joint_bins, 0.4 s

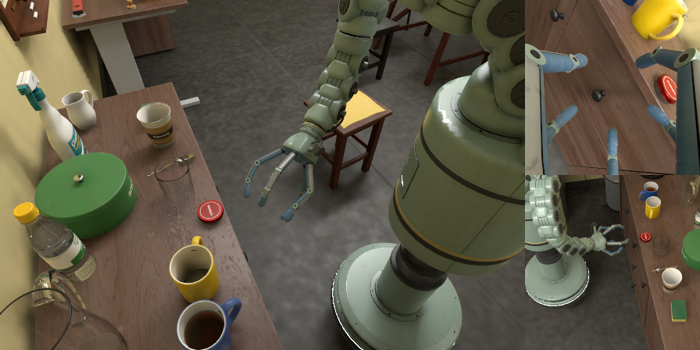R joints 0 26 29 26 47 15 -77, 424 168 225, 23 84 -49, 92 -35 -17, 105, tips 0 -61 192, 55 -18 192, 34 46 192, -34 46 192, -55 -18 192. Torso joints 172. Camera 239 599 851, 28 -61 -74, -92 -38 -4

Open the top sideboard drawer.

73 137 129 119 177 128 156 146 128 131 128 132 127 128 131 132 128 125 132 128 124 127 128 128
